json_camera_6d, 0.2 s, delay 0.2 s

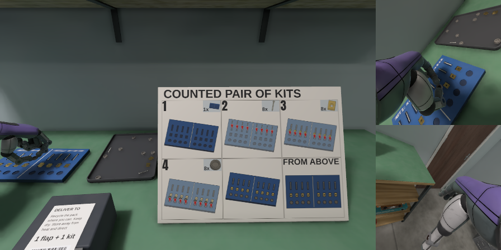R 424 219 -149, 12 83 55, 69 -47 55, 96, tips 15 -12 123, 21 106 124, 4 106 125, -13 107 122. L -441 98 514, 2 88 48, -47 43 -77, 3, tips 18 -34 106, 19 -58 108, 7 -45 65, -11 -42 57. Base. Head 45 27. Camera 368, 0 -89 -45
{"right": {"position": [0.424, 0.219, -0.149], "rotation": [-0.709, -0.315, 0.631, 0.694, -0.469, 0.546], "gripper": 0.096, "thumb": [0.015, -0.012, 0.123], "index": [0.021, 0.106, 0.124], "middle": [0.004, 0.106, 0.125], "ring": [-0.013, 0.107, 0.122]}, "left": {"position": [-0.441, 0.098, 0.514], "rotation": [0.884, 0.211, -0.418, -0.468, 0.431, -0.772], "gripper": 0.003, "thumb": [0.018, -0.034, 0.106], "index": [0.019, -0.058, 0.108], "middle": [0.007, -0.045, 0.065], "ring": [-0.011, -0.042, 0.057]}, "base": [0.000, 0.000, 0.000], "head": [0.787, 0.463]}

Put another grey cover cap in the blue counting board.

{"right": {"position": [0.424, 0.219, -0.148], "rotation": [-0.709, -0.315, 0.632, 0.695, -0.468, 0.546], "gripper": 0.096, "thumb": [0.015, -0.012, 0.123], "index": [0.021, 0.106, 0.124], "middle": [0.004, 0.106, 0.125], "ring": [-0.013, 0.107, 0.122]}, "left": {"position": [-0.523, 0.120, 0.509], "rotation": [0.712, 0.318, -0.626, -0.702, 0.348, -0.621], "gripper": 0.000, "thumb": [0.018, -0.037, 0.105], "index": [0.019, -0.054, 0.106], "middle": [0.007, -0.045, 0.065], "ring": [-0.011, -0.042, 0.057]}, "base": [0.000, 0.000, 0.000], "head": [0.787, 0.463]}
